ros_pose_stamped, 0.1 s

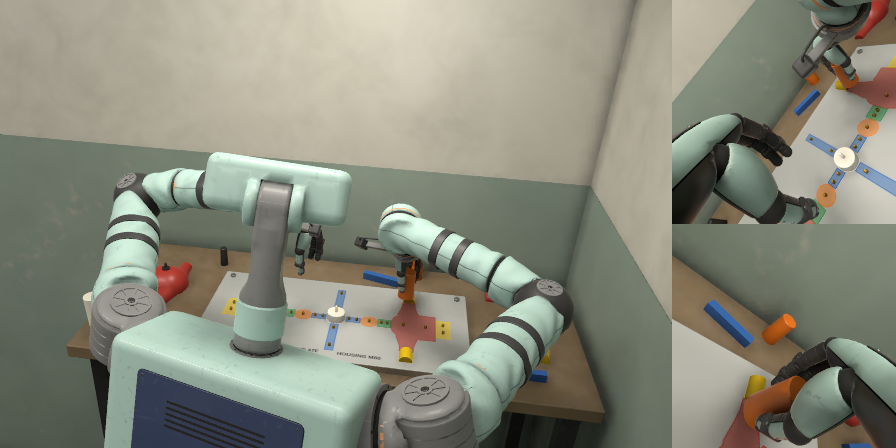R 613 -60 80, 3 -1 -100, 100 -8 3, 25, tips 12 18 104, 18 56 105, 3 57 105. L 460 95 168, 0 -4 -100, -100 2 0, 46, tips 13 -10 104, 18 -68 106, 3 -69 105. Base. Camera -455 -324 760, 83 33 -45, 39 -92 4
right_pose: {position: {x: 0.6128, y: -0.0600, z: 0.0798}, orientation: {x: 0.735, y: 0.678, z: 0.008, w: 0.012}}
right_gripper: {position: 0.0254}
right_thumb: {thumb_x: 0.0124, thumb_y: 0.0185, thumb_z: 0.1044}
right_index: {index_x: 0.0184, index_y: 0.0561, index_z: 0.1054}
right_middle: {middle_x: 0.0031, middle_y: 0.0569, middle_z: 0.1054}
left_pose: {position: {x: 0.4604, y: 0.0948, z: 0.1682}, orientation: {x: 0.698, y: -0.716, z: 0.016, w: 0.014}}
left_gripper: {position: 0.0458}
left_thumb: {thumb_x: 0.0128, thumb_y: -0.0101, thumb_z: 0.1045}
left_index: {index_x: 0.0181, index_y: -0.0683, index_z: 0.1055}
left_middle: {middle_x: 0.0034, middle_y: -0.0686, middle_z: 0.1050}
base: {forward: 0.0000, left: 0.0000, turn_left: 0.000}

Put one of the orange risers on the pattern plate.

right_pose: {position: {x: 0.5683, y: -0.0299, z: 0.0841}, orientation: {x: 0.735, y: 0.678, z: 0.005, w: 0.008}}
right_gripper: {position: 0.0109}
right_thumb: {thumb_x: 0.0136, thumb_y: 0.0330, thumb_z: 0.1009}
right_index: {index_x: 0.0176, index_y: 0.0458, index_z: 0.1025}
right_middle: {middle_x: 0.0033, middle_y: 0.0521, middle_z: 0.1040}
left_pose: {position: {x: 0.4600, y: 0.1269, z: 0.1841}, orientation: {x: 0.684, y: -0.729, z: 0.004, w: 0.004}}
left_gripper: {position: 0.0460}
left_index: {index_x: 0.0181, index_y: -0.0685, index_z: 0.1055}
left_middle: {middle_x: 0.0035, middle_y: -0.0684, middle_z: 0.1058}
